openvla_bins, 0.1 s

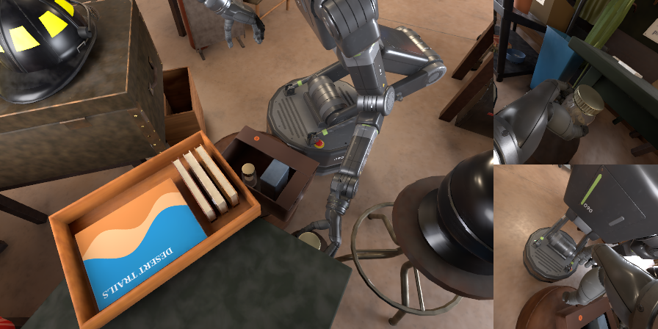R -11 -397 809, 7 50 86, 94 -33 11, 71, tips 15 4 124, 21 89 126, 4 89 125, -13 89 122, -27 89 109. L 178 245 749, -82 54 16, -40 -76 51, 63, tips 15 -7 124, 21 -85 125, 3 -85 125, -13 -85 122, -27 -87 110. Camera 1226, -7 -50 -86

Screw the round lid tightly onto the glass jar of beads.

128 128 128 128 128 128 188 128 128 128 128 128 128 128 128 128 128 128 128 128 128 128 128 131 130 128 127 127 129 128 128 128 128 128 128 128 128 128 128 128 128 128 128 128
